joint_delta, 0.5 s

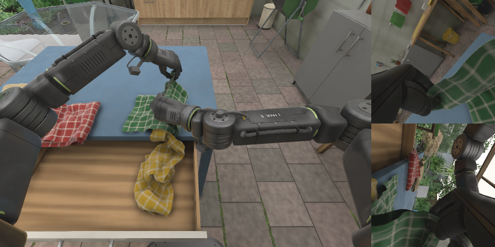R joints 79 35 -94 127 -1 -41 19, 483 68 922, 87 26 -41, -16 96 25, 0, tips 14 36 102, 18 48 105, 3 49 105, -10 45 102, -23 46 92. L joints 80 29 -68 77 94 -62 -47, 626 46 926, 31 -7 -95, -10 99 -11, 0, tips 13 -37 102, 17 -46 104, 4 -45 104, -11 -42 102, -23 -43 92. Torso joints 597. Base. Head 0 50. Camera 131 0 1263, 64 0 -77, 0 -100 0

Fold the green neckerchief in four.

R581426450449594501440500t501508497i500495498m500497499r500500500l500500500 L474535531488536499444500t500493497i500505498m500502499r500500500l500500500 E499500
